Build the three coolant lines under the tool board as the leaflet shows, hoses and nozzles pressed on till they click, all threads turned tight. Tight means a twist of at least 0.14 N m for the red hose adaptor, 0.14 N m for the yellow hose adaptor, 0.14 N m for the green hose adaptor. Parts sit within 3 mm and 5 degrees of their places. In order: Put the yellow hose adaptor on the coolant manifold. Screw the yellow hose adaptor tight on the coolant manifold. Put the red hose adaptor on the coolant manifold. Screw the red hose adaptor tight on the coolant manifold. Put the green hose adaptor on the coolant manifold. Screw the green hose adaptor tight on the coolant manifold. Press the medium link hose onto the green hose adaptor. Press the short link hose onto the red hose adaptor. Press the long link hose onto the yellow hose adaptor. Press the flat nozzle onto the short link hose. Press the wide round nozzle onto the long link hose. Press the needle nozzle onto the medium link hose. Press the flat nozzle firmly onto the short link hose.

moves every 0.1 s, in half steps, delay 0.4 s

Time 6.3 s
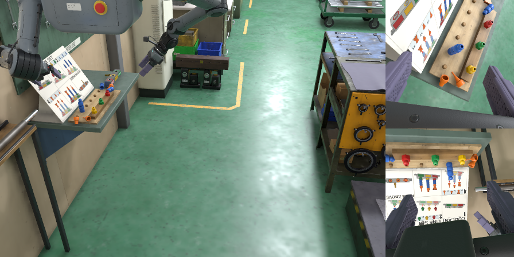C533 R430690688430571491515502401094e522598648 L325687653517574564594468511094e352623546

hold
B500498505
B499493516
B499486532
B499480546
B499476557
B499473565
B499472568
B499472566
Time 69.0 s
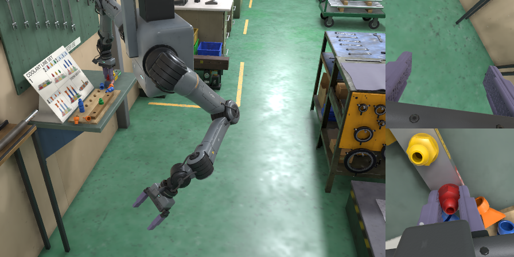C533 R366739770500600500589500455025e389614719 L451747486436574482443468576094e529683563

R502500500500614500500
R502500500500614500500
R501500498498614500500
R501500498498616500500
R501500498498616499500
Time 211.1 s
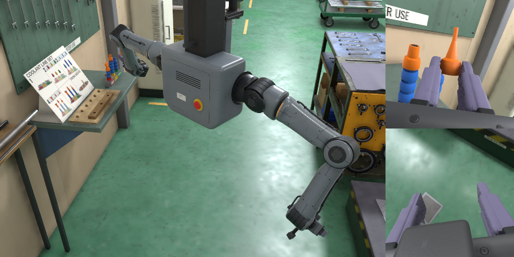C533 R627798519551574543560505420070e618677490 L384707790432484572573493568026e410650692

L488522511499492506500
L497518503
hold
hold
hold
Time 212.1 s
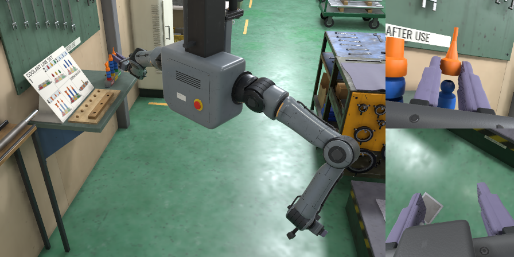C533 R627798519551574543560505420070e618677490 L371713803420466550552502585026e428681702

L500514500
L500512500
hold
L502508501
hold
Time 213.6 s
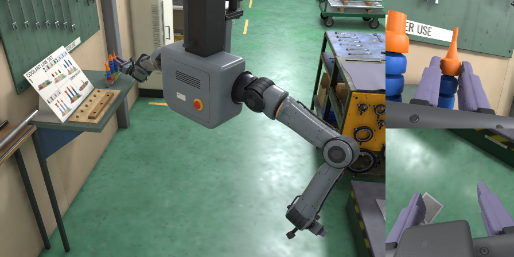C533 R627798520551574543560506420070e618677490 L371718803420466549552501586026e434688702

L500498500500500500500
L498496500
L499494502
hold
hold
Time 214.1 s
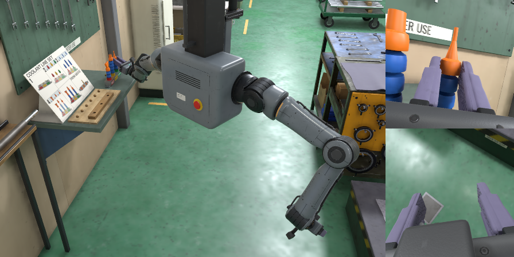C533 R627798520551574543560506420070e618677490 L371719803420466549552501586026e434689702

hold
L498494500500500502513
hold
hold
hold
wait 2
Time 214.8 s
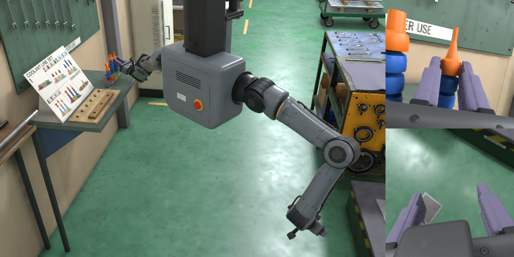C533 R627797519551574543560505420070e618677490 L371719803420466549552501586026e434689702

L506504499
L511504495
L518502489
L529496483500500498500
L538492472499498494500
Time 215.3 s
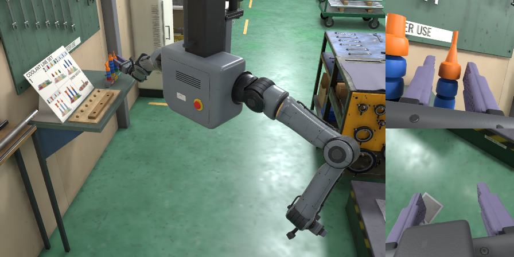C533 R627798519551574543560505420070e618677490 L371718803420465549552501586039e434688702

L546488460497492486500
L540488459494490483500
L524492472494492485500
L512496481497494488500
L508498484497494488500
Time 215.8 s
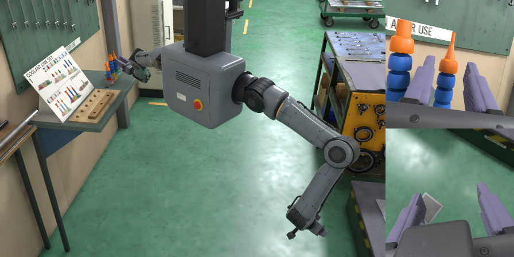C533 R627798519551574543560505420070e618677490 L377718799419468549551501586039e426679702

L510498483495494489500e488488495
L510496483495494489500e492494494
L511494485497494488500
L508498484497494488500
L508496482497492486500
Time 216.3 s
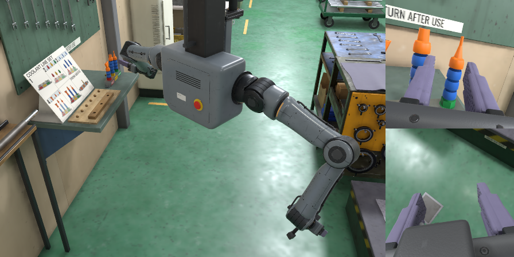C533 R627798519551574543560505420070e618677490 L384716791412482544545498589039e417669698

L500500473493490481500
L492502467492486475500
L487504464491484471500
L487504462489484470500
L475504459488482468500e486558460
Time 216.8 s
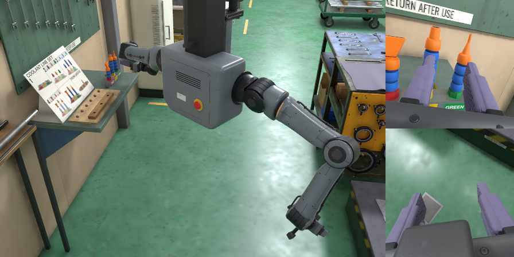C533 R627798519551574543560505420070e618677490 L387715786408494540540497592039e415670696

L460504452487480462500e489564453
L455504458488482468500e495552464
L463504474492488477500e499530480
L481500488497494488500e500512490
L495498497e500504498
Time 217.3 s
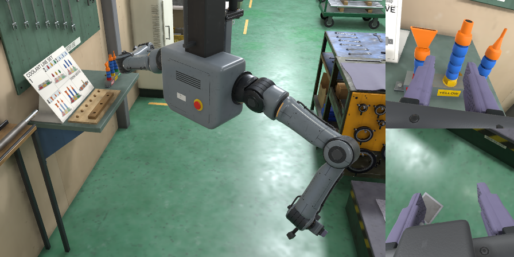C533 R627798519551574543560505420070e618677490 L383716776406523526526497597039e412682688

L500500500
hold
hold
hold
L492504502
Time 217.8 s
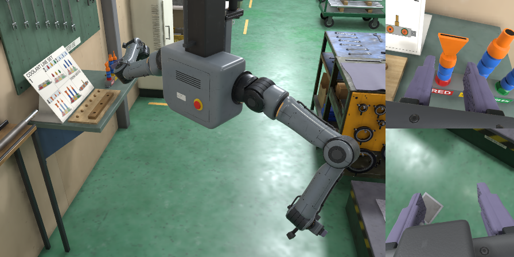C533 R627798519551574543560506420070e618677490 L375717769410542515516500599039e411690682

L482512502
L472518505
L464522505
L466524504
L474520504
L484512504
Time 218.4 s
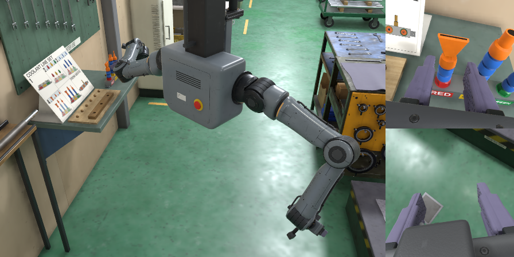C533 R627798519551574543560505420070e618677490 L373719770410542515516500599039e409686682

L492508502
L496504501
hold
hold
L500500500500500500461
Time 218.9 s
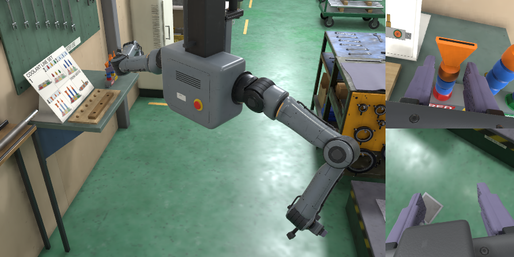C533 R627798519551574543560506420070e618677490 L366724771410542514516500599039e407680683

hold
hold
hold
hold
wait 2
L500500500499500504500
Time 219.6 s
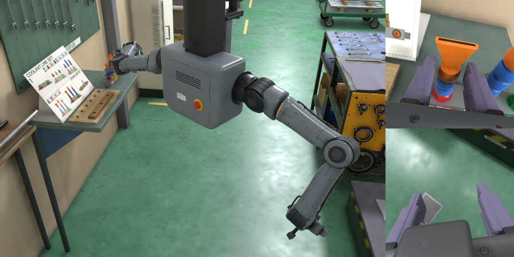C533 R627798519551574543560505420070e618677490 L365724771410542515516500599038e407680683

L500502500500500510500
L500502500503500512500
L500502500502500510500
hold
hold
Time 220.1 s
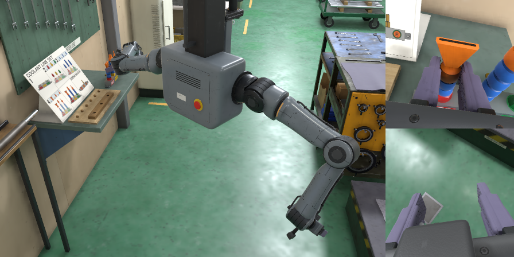C533 R627798519551574543560505420070e618677490 L365724771410540514516500599027e407680683

L500500500
hold
hold
L500498502
L500496502
L500494502500500502500
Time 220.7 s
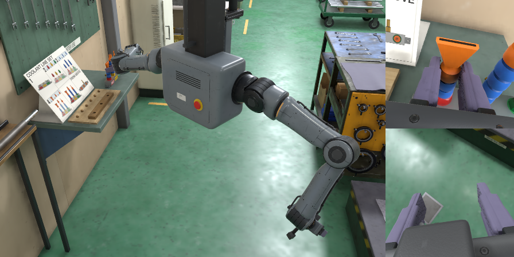C533 R627798519551574543560506420070e618677490 L365724771407534515516500599027e407679684

hold
hold
hold
L501494504500500502513
hold
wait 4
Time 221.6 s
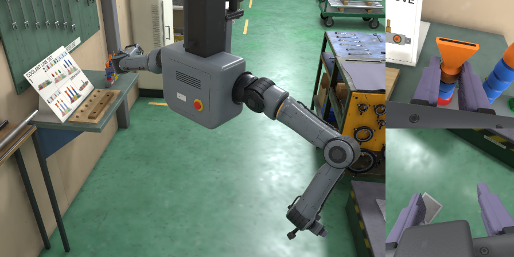C533 R627797519551574543560505420070e618677490 L365724771407533515516500599027e408679684

hold
L505500495
L511494495
L520484497
L528474497500502498500
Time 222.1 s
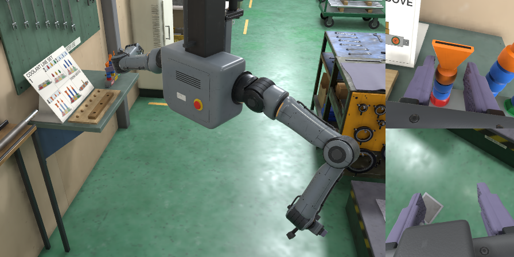C533 R627798519551574543560506420070e618677490 L365723771407533515516500599040e408679685

L537462501501504496500
L544452512501506494531
L551448533501510487500
L560450551504516481500
L566458568504522474500
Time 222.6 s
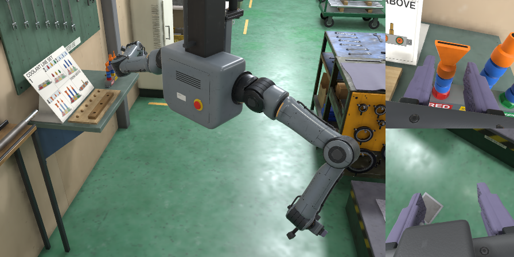C533 R627798519551574543560505420070e618677490 L371718770407534516517500599040e408682683

L573468579505526470500
L578478584505528468500
L581486587504528466500
L583494589504530464500
L583502589506530464500
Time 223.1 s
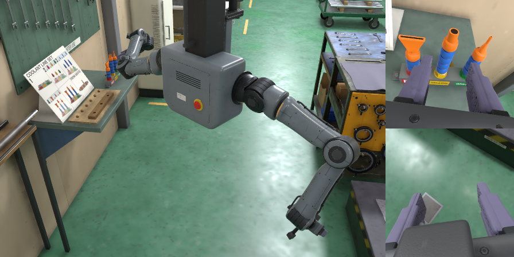C533 R627798519551574543560505420070e618677490 L387706783419549531531493595054e413686687

L583512587506530466500
L582518585506528466500
L574522575505526470500
L560522561504522476500
L543518541504516483500
